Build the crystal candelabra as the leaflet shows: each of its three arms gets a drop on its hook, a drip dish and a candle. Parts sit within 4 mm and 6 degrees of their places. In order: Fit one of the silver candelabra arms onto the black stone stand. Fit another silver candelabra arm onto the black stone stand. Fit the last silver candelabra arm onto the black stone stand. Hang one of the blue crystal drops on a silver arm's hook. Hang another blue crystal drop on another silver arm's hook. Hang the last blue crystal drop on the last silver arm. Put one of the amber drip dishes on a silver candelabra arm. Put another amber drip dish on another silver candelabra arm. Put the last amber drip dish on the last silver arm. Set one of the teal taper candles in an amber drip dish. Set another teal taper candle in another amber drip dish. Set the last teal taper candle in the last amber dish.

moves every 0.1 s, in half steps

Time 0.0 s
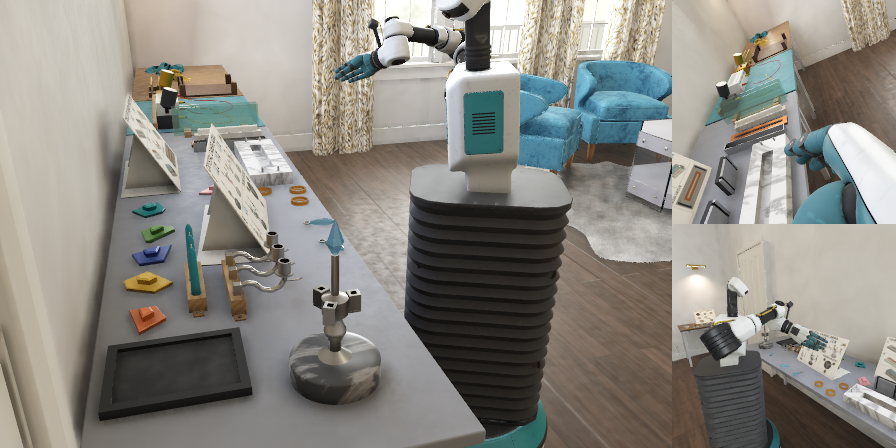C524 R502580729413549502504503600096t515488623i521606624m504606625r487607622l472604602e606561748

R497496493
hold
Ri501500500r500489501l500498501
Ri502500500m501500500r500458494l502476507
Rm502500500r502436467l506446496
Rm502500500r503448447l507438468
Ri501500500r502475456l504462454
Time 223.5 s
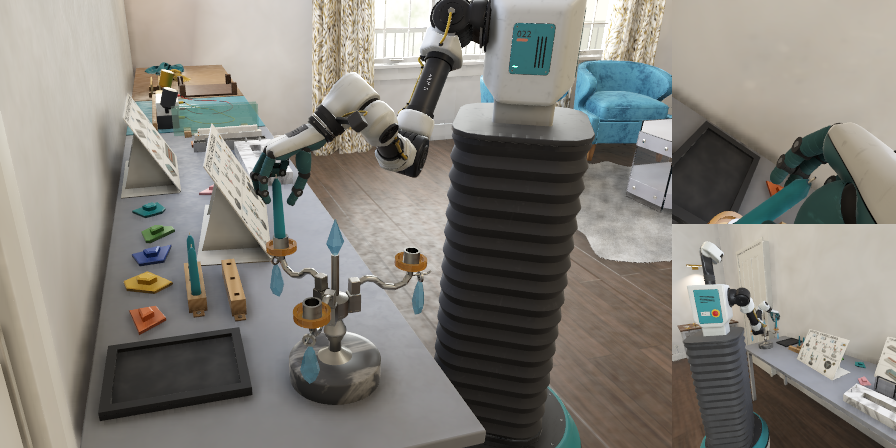C524 R475597499480597490406478473031t515524625i524569625m506570626r490541562l478539555e540598571

Rr500500502l500500502
Rr500500502l501500502
Rr500500502
Rr500500502l501500502
hold
Rr500499501l500500502
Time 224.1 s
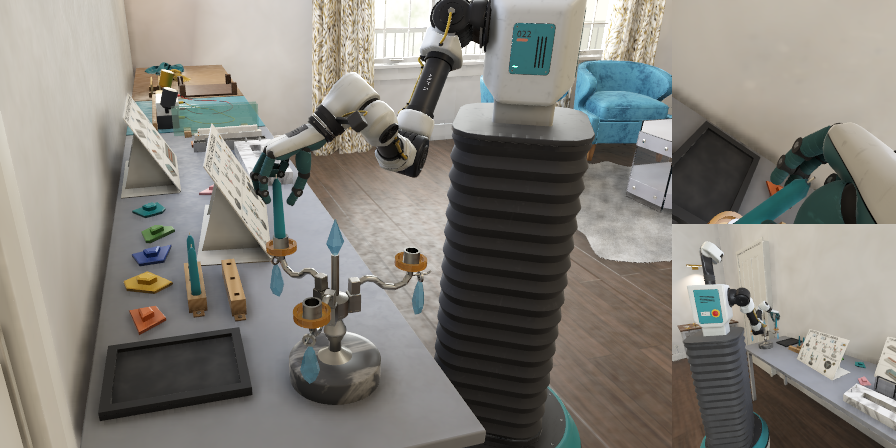C524 R475597499479597490406478473030t515524625i524569625m506570626r490541565l479539559e540598571

hold
hold
R504466501t500499500i500501500m500501500
R504436501
R502412501
R499414504
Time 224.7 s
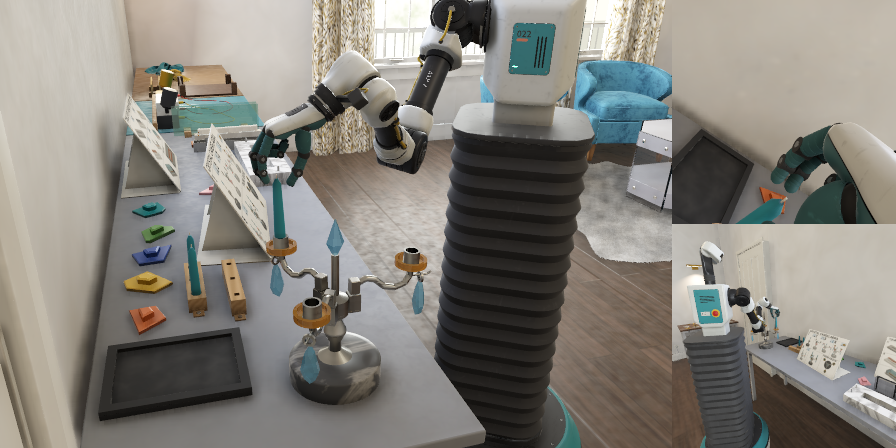C524 R474586499479597490406477473032t515523625i524570625m506571626r490540566l479539560e538594567

R473426518501502504500
R444448536499502508500
R419486549501504511500
R409526552501502511500
R414558545501502509500
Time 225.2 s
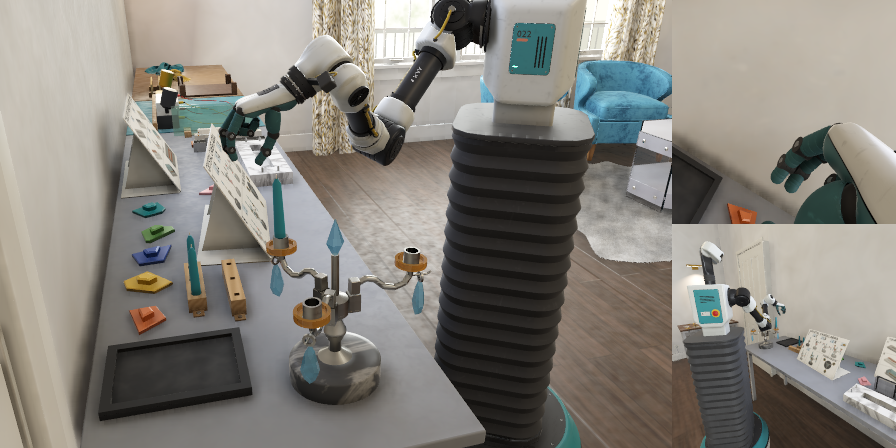C524 R457582508473596491408471475032t515523625i524570625m506571626r490540566l479539560e525590573

R421576542500502506500
R431584538501502504500
R434586541501500504500
R434586546499500504500
R435584552499500504500
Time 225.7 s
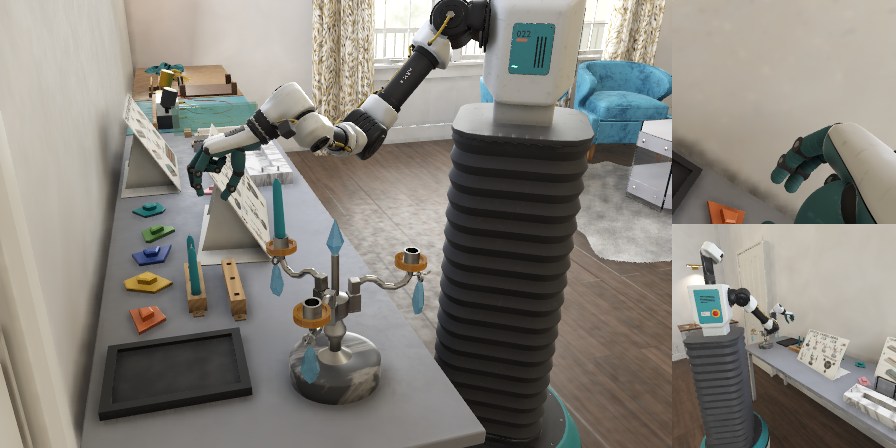C524 R439603518470595492408469476032t515523625i524570625m506571626r490540566l479539560e516593592

R435584557499498504500
R441584559499498504500
R447588558499498504500
R455590553499498504500
R469584543
